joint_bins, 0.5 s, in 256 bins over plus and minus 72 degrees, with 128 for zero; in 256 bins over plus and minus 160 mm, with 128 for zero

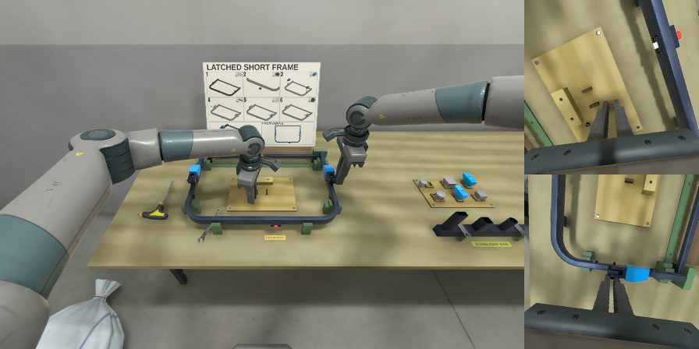R joints 103 37 -124 91 -79 64 -42, 658 -270 88, 0 0 -100, 100 0 0, 8. L joints 79 17 -97 84 -100 80 -36, 633 35 15, 0 1 -100, -96 26 0, 14. Torso joints 717. Base. Head 0 45. Camera 138 -2 639, 70 0 -71, 0 -100 0

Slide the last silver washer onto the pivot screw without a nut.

128 128 128 128 128 128 128 0 129 128 129 129 129 129 129 14 128 128 128 128 128 128
